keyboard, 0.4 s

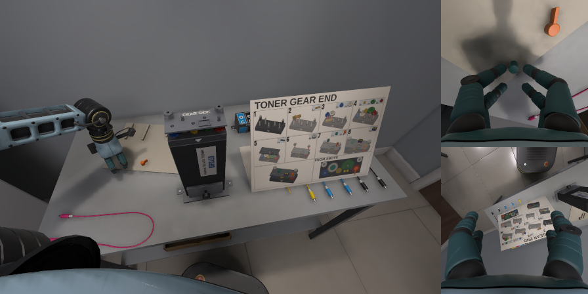R 319 98 162, 0 100 0, -97 0 25, 112, tips 19 -66 131, 19 66 131, -19 66 131, -19 -66 131. L -365 565 356, -11 99 -9, 64 0 -77, 25, tips 18 21 131, 19 -21 131, -19 -21 131, -19 21 131. Base. Camera 593, 0 79 61, 100 0 0

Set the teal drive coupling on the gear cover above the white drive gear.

L> x11 thumb 0 -3 0 index 0 7 0 middle 0 5 0 ring 0 -4 0
